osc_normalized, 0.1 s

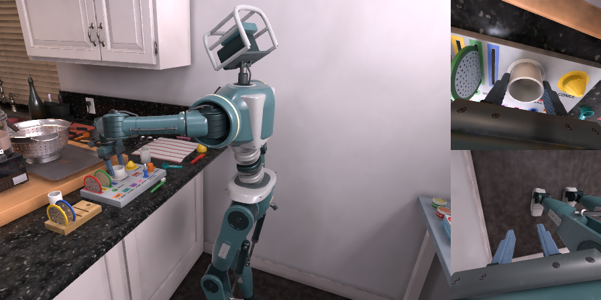R 3 -334 478, -8 26 -96, -21 94 28, 40. L 525 197 971, -20 -1 -98, 2 -100 1, 56. Base. Camera -352 1055 1529, 36 -86 -37, -92 -40 2

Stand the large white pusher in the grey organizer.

[0.000, 0.000, 0.000, 0.000, 0.000, 0.000, 0.27, 0.000, 0.000, -0.002, 0.000, 0.000, 0.000, 0.12, 0.000, 0.000, 0.000]
